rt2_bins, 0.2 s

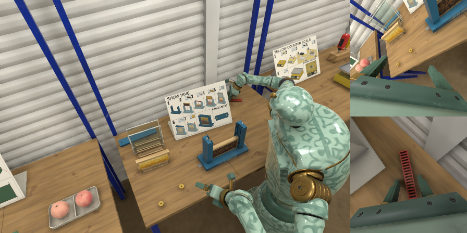R 329 -666 22, 47 1 -88, 1 -100 -1, 46. L 468 189 211, 56 -53 -64, -74 3 -67, 110. Base. Camera 475 659 1139, 15 -70 -70, -99 -11 -9

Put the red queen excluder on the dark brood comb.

0 133 128 124 127 133 128 149 128 128 128 128 128 128 1 128 128 128
